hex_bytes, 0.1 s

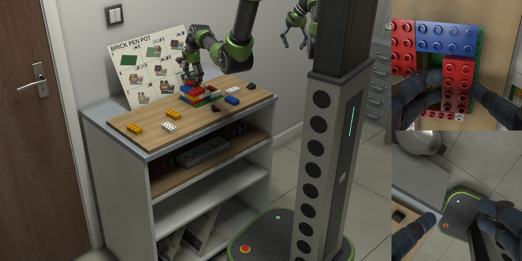R 419 726 1936, 0 100 0, 98 0 -20, 46, tips 0 -32 145, 12 31 147, -12 31 147. L -39 834 1824, 4 100 -7, -62 8 78, 25, tips 0 21 144, 12 -21 146, -12 -21 147. Base. Camera 930, -2 51 86, 100 3 0

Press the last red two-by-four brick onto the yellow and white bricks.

800800800800800800A25800800800800800800800800800801802819800800800EBA800800800800800800800800800800800800
